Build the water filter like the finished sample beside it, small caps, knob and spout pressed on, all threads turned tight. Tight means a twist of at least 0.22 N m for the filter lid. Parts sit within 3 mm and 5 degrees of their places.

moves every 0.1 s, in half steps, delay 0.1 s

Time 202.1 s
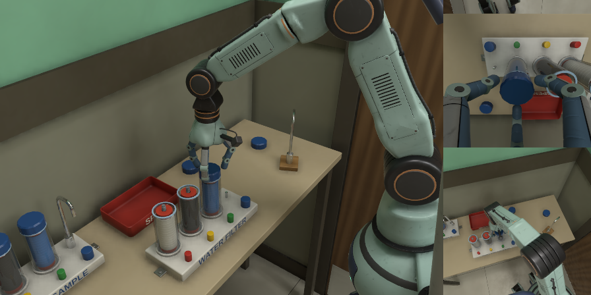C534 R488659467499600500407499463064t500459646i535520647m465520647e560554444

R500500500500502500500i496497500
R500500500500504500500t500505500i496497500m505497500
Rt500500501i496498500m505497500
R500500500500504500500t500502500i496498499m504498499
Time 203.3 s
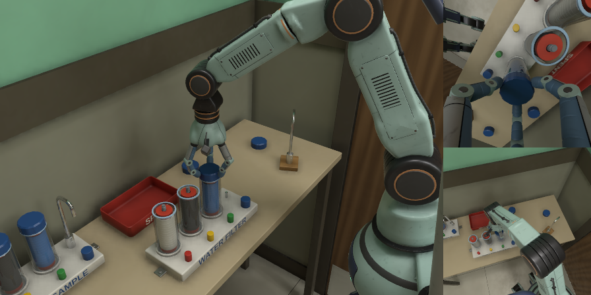C534 R488660467500600500420500560051t500466646i529517646m472516646e560554444

R498500500500602502500
R498500500500602500500
R498500500498600500500
R498500500500602502500
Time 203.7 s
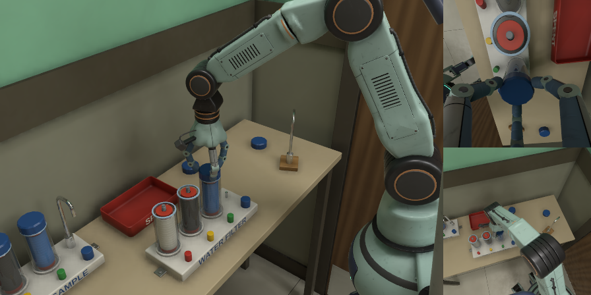C534 R488660467500600500482500598051t500466646i529517646m472516646e559554444

R498500500500596502500
R498500500500572500500
R498500500500546500500
R498500500500532500500
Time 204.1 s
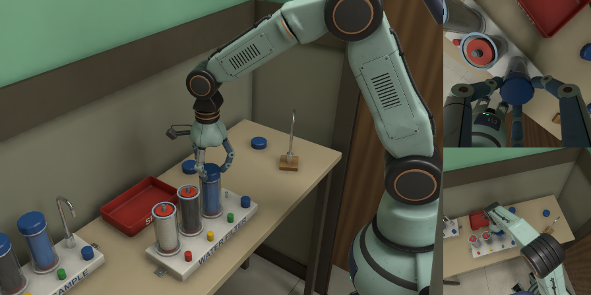C534 R488660467500600500542500591051t500466646i530516646m472517646e559554444

R498500500500528500500
R498500501500528502500m519486491
R498500501500530502500
R498500501500530500500
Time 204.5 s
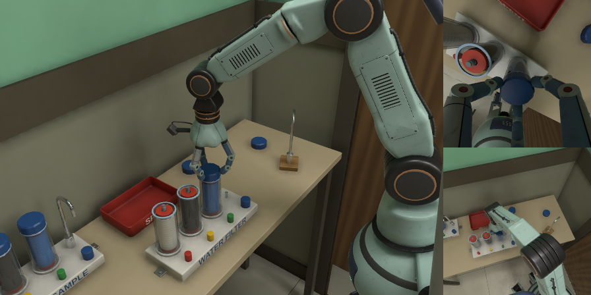C534 R488660467500600499561501580051t500465646i530516646m472517646e560554444

R496500501500528500500
R496500499500522500500i478492493m517484492
R498498500500514500500i477494493m516481492
R498500501500512500500
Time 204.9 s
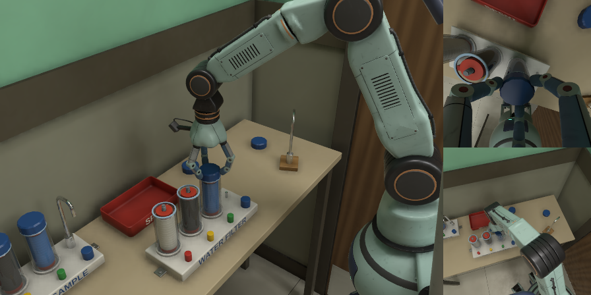C534 R488660467500600499574500568051t500466646i531513646m474520646e559554444

R498500501500512500500i476496492m515479491
R500500500500496500500
Ri476498492m514477491
hold
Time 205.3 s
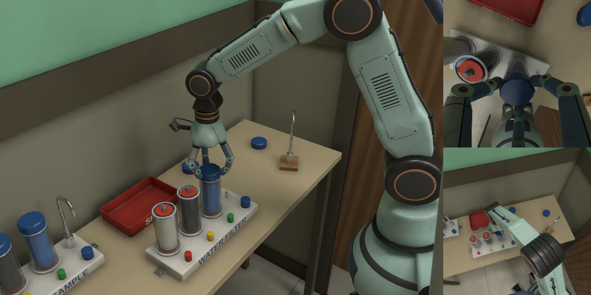C534 R488660467500600499574500568051t500466646i530513646m473519646e559554444

R500500498
hold
Rt500509498i488497497m510489496
R500500498500504500500t500501500i499500500m501499500
Rt500498500i502501500m498501500
R500500498500502500500t500496500i503502500m496501500
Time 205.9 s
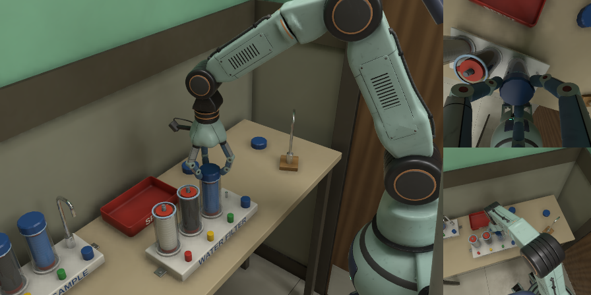C534 R488660467500600499574500567054t500464646i532514646m472521647e559554444

R500498500t500491500i507506500m490503500
R500496500500500500500t500488500i511510500m486505500
R500484502t500491500i509509500m490504500
R501462502500498500500i505505500m494502500
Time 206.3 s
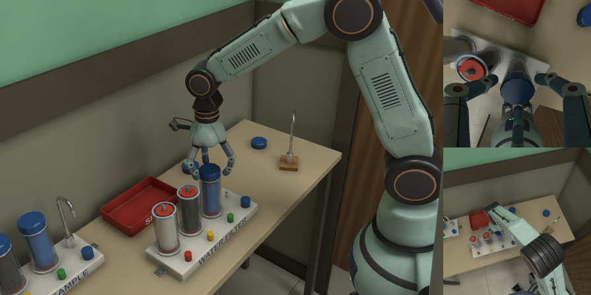C534 R488659467500600499574500567073t500455646i539521646m462524647e560554444

R507450516500492500500i501502500m498500500
R516456537500482500500
R524470555500472500500
R527486568500466500500
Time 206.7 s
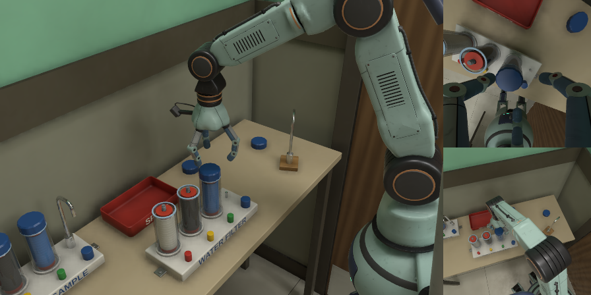C534 R490650472500600499567501574080t500452646i542524646m459524647e564552444

R530498573500464498500
R530506573500462498500
R530510573500462500500
R530514573502462500500
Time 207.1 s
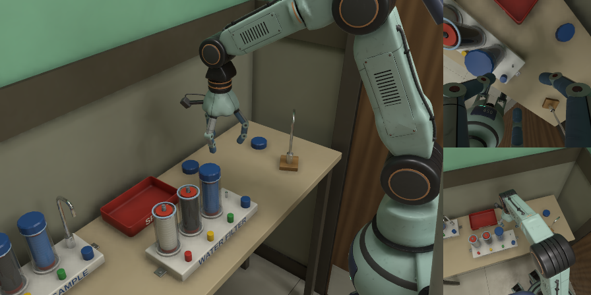C534 R497649488500600499544501590080t500452646i542524646m459524647e565552448

R530518573502464500500
R531520571500464498500
R532522573500462498500
R530522573502462500500
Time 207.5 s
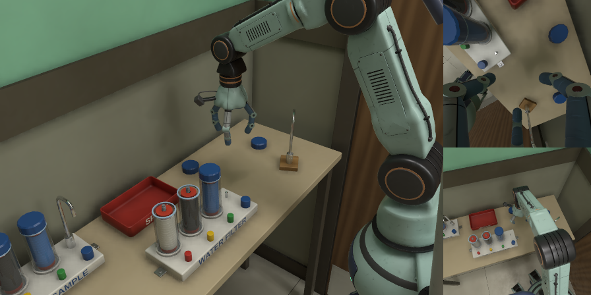C534 R504653504501600499518501598080t500452646i542524646m458524647e564554453

R530524573502462500500
R530528573502462500500
R530530573500462500500
R531530571500462500500
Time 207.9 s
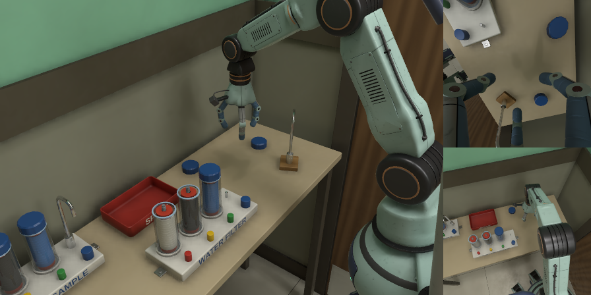C534 R510659520500600500489500599080t500452646i542524646m458524647e562557461

R533534571502462500500
R532536573502462500500
R530538575502462499500
R530540573500464498500
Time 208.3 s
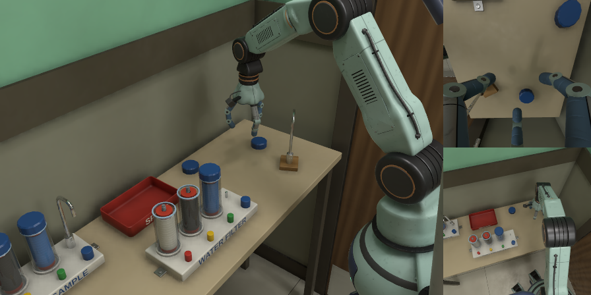C534 R517666535500600499462500592080t500452646i542524646m458524647e561562471

R532544573500462500500
R531548571502462500500
R531556571502464500500
R529564568502466500500
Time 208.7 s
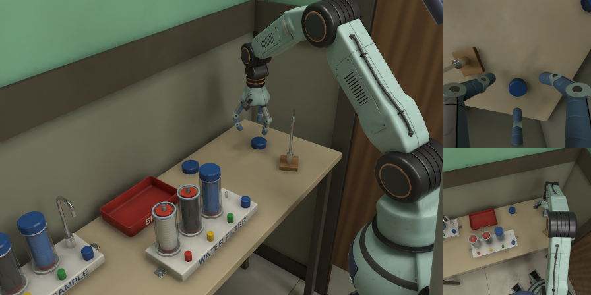C534 R524676551500600500437500578080t500452646i542524646m458524647e560571483

R524564557502470500500
R515558534500480500500
R507540516500492500500
R503518505502498500500
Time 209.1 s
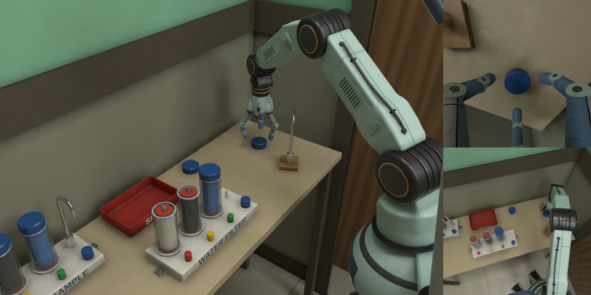C534 R528689562500600499424501565080t500452646i542524646m458524647e559581494

hold
hold
hold
R500518502500498500500t500505500i496497500m504497500
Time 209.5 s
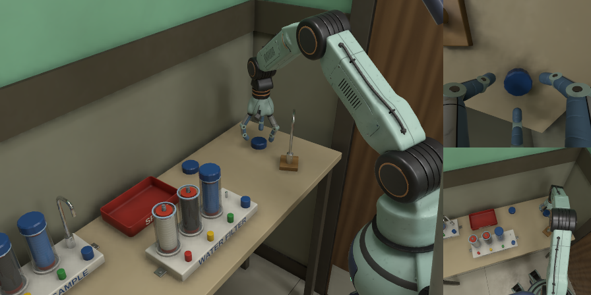C534 R529691562500600500424500565080t500452646i542524646m458524647e559582495

R499534504
R499536504500498498500i496498500m504497500
R500530502t500505500i496498500m504498500
R500518500i496498500m505498500
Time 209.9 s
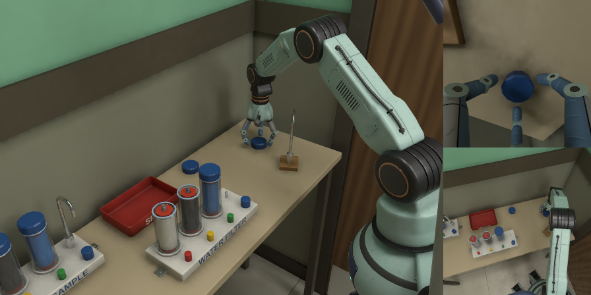C534 R528697563501600500423501564070t500458646i538522646m462521647e558586497

Rt500504500i496498500m505498500
Rt500504500i496498500m504497500
Rt500504500i496498500m504497500
Rt500504500i496498500m504497500
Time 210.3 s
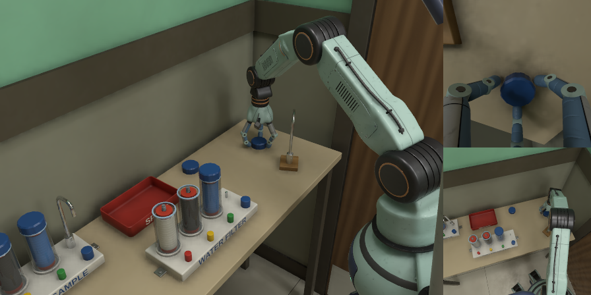C534 R528698563501600500423500564061t500462646i534520646m467519647e558587497

Rt500504500i496498500m505497500
Rt500504500i496498500m505497500
Rt500501500i501500500m501500500
Rt500504499i494496498m507497498
R500502500t500509497i487493496m513493495
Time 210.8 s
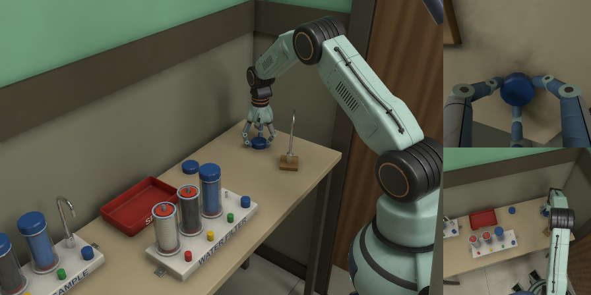C534 R528698563501600500423500564055t500465647i532518647m470517647e558587497

Rt500513496i482490494m518490493
Rm516490494
hold
hold
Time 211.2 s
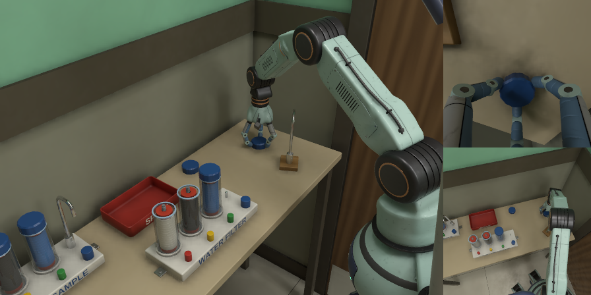C534 R528698563501600500423500564050t500467646i530517646m472516646e558587498

R497476495500498500500m516492494
R494448490500496500500
R489426477500490500500
R480414463500482500500
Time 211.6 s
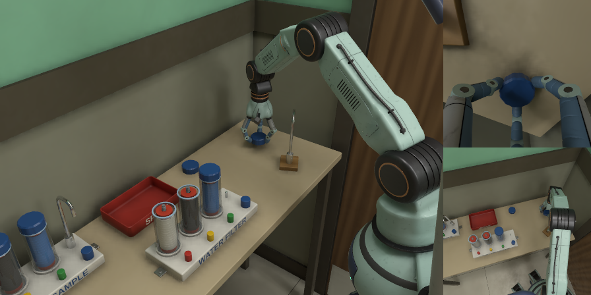C534 R528691561500600500421500562050t500467646i530517646m472516646e558584495

R471416446500474500500
R466422435498468500500
R463432430498466500500
R461442429498466500500
